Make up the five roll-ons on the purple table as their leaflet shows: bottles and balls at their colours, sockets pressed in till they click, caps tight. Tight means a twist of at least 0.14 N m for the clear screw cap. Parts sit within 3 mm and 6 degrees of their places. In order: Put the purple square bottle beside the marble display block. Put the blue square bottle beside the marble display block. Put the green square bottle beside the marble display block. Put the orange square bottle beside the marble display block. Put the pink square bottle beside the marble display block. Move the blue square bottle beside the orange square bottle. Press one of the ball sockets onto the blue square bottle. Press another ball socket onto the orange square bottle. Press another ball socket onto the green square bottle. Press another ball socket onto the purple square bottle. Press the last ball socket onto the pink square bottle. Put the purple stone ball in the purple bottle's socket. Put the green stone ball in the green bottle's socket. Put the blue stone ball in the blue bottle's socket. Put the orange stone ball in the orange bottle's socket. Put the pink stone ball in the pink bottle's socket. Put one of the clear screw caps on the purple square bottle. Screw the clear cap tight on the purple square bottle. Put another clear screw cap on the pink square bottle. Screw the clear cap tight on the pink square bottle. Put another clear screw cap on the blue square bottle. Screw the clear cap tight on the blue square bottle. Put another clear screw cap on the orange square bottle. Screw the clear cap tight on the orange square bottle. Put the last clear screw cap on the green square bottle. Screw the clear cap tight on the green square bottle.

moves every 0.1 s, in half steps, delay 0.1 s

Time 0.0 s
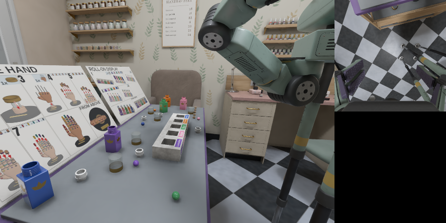C516 R575507294500600500543500590120e536472371

hold
B501503504
B504510516
B508520530
B511528541
B512532547
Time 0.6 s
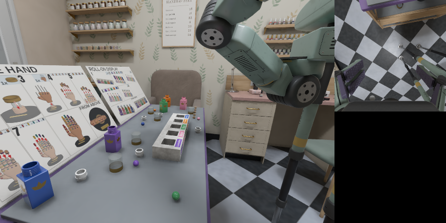C516 R575507284500600500537500593120e532472362

B511533548
B510529543
B508522533
B505512519
hold
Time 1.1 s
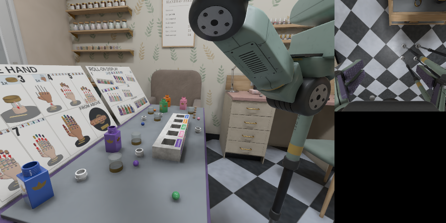C516 R577508259500600500522500597120e523472328

hold
hold
hold
hold
hold
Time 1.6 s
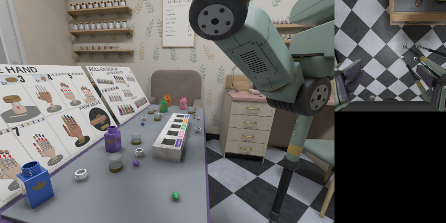C516 R577507259500600500522500598120e522472327

R485490513
R465482528
R445484547
R427488560
R417494567
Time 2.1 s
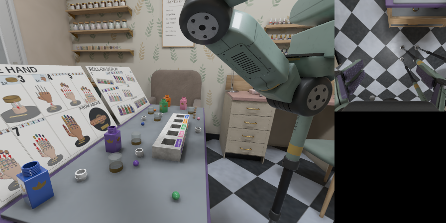C516 R568504267500600500522500598120e519472334

R416498572
R413500572
R414500570e489512599
R414502570e506492613
R417502570e511494607
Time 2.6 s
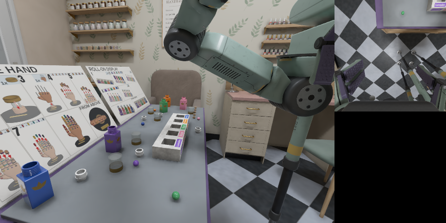C516 R544504286500600499522501598120e511480360

R414504570e516500600
R414504570e519504590
R413504572e527502588
R416504569e528500578
R414506570e532496571
